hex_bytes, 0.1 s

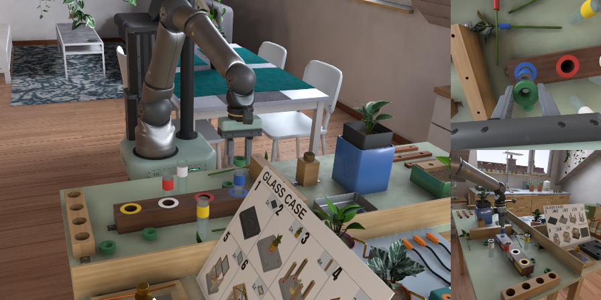R 59 567 1207, 2 100 -8, -96 0 -28, 36. Camera 711, 2 41 91, 100 -4 0

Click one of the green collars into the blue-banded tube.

80680083E800800800FFF
